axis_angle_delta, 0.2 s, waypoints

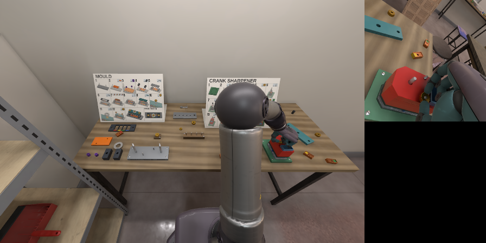R 423 -329 869, -3 -9 -100, -24 -97 9, 5, tips 16 32 106, 18 61 108, 6 44 63, -11 42 56, -22 41 52. Base. Head 0 45. Camera 24 153 1417, 71 0 -71, 0 -100 0

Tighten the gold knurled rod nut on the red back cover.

position: 0.0 0.0 0.0; rotation: -0.07 -0.03 -1.00 0.9; gripper: 0.0; thumb: 0.3 1.4 -0.8; index: 0.3 -1.5 -0.9; middle: 0.0 0.0 0.0; ring: 0.0 0.0 0.0; little: 0.1 -0.1 0.1
base: 0.0 0.0 0.0
